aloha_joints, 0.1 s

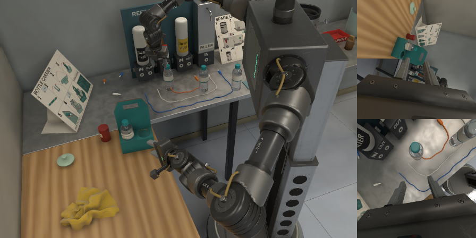R joints 100 47 -128 88 -69 0 54, 514 -488 229, -5 -23 -97, -97 23 -1, 56. L joints 61 60 -104 122 11 -16 -29, 503 170 281, 60 -71 -37, 24 -29 93, 36. Torso joints 930. Base. Camera 359 988 1144, 4 -75 -66, -100 0 -5
[1.070, 1.047, -1.811, 2.128, 0.199, -0.277, -0.500, 0.32, 1.737, 0.814, -2.241, 1.529, -1.212, -0.008, 0.934, 0.51, 0.930, 0.000, 0.000, 0.000]

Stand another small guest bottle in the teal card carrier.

[1.074, 1.050, -1.810, 2.132, 0.195, -0.279, -0.498, 0.32, 1.707, 0.923, -2.227, 1.472, -1.206, -0.021, 0.850, 0.51, 0.927, 0.000, 0.000, 0.000]
